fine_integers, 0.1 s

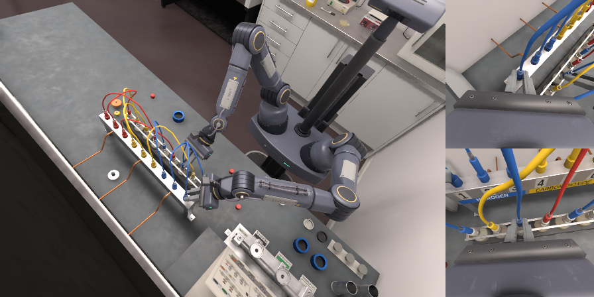R 577 -239 114, 71 -3 -71, -5 -100 -1, 11. L 675 -111 173, 46 -54 -70, -75 -66 0, 12. Base. Camera 892 67 956, -49 -25 -84, -68 71 18
57671,-23890,11399,28898,-802,11942,1132,67527,-11108,17283,24000,-10919,9981,1220,0,0,0

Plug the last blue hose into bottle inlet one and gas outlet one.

57682,-23863,11581,28881,-801,11996,3232,67532,-11080,17581,23958,-10908,10084,3220,6,7,-1
